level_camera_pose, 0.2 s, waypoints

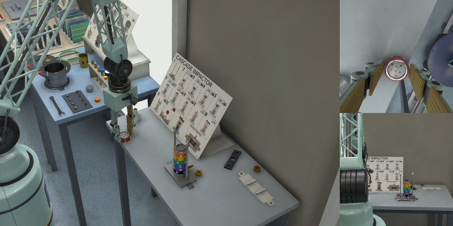R -200 1164 1373, 0 100 0, -70 0 -71, 60. Camera 2047, 0 61 79, 100 0 0
R450791593500600500430500429060

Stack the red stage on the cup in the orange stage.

R450791593500600500430500429049
